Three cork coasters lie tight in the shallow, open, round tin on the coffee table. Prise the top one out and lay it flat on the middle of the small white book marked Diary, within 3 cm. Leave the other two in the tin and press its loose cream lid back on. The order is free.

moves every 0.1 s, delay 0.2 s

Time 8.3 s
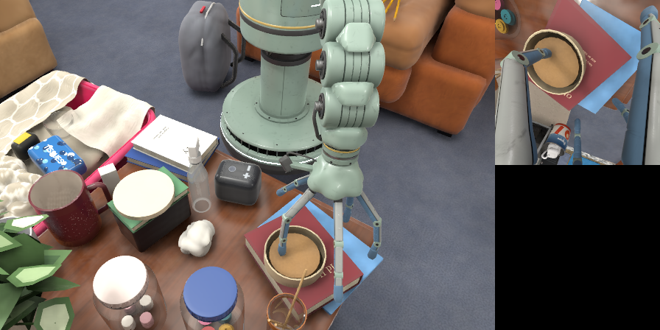C548 R538666349498597477596508526160t500413691i638455665m551570691r449570692l362455665e539560411

hold
hold
hold
R500501503501500500500t500501500
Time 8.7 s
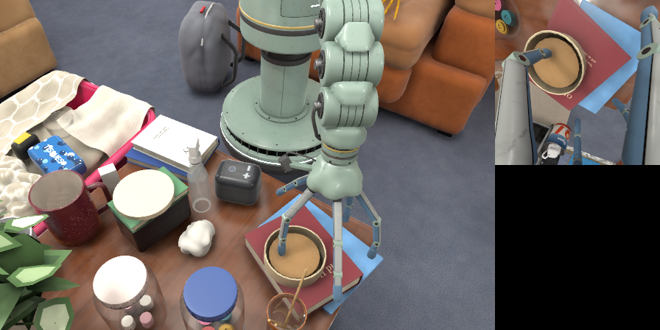C548 R538665349499597477596507526160t500413692i638455665m551570691r449570692l362455665e539560410

R500501505
R499501508502500499500
R499501511503500500500
R499501512503500500500t500502500
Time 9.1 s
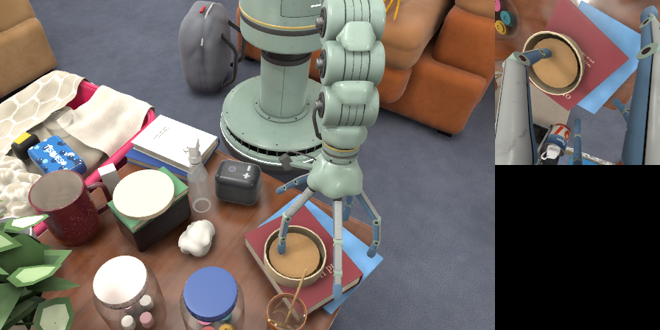C548 R538665350499597478596507526161t500413691i638455665m551570691r449570692l362455665e539558410

R500501513503500500500
R498501513503500500500
R500501512503500500500
R499501512503500500500
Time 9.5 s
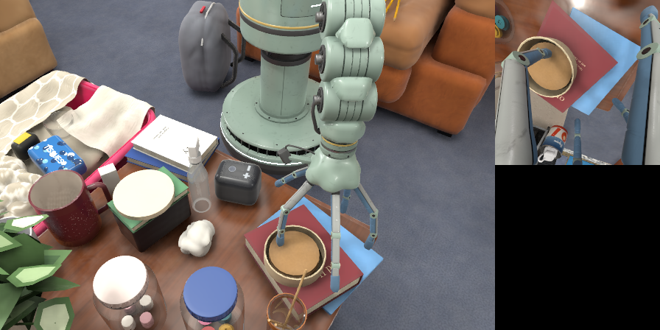C548 R537665356498598481596507526161t500413691i638455665m551570691r449570692l362455665e540554410

R499501513503500500500t500502501
R500501512503500500500
R501501511503501500500
R504501510503501500500t500503501
